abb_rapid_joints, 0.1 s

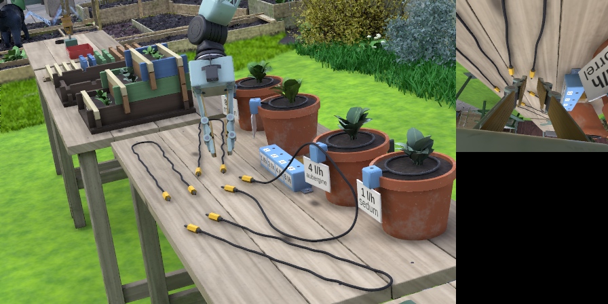R joints 20 63 87 56 49 42, 918 -92 63, 19 60 -78, -95 30 0, 30. Torso joints 247. Base. Camera 1407 1618 686, -27 -90 -34, -94 32 -12
MoveAbsJ [19.7,63.1,86.6,56.4,48.9,42.4], vmax, fine, tool0;
g_MoveTo 30.2;
Set_torso [247.0];
Set_base [0.0,0.0,0.0];

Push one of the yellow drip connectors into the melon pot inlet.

MoveAbsJ [19.4,64.9,86.2,58.1,47.6,40.6], vmax, fine, tool0;
Set_base [0.0,-0.2,0.0];
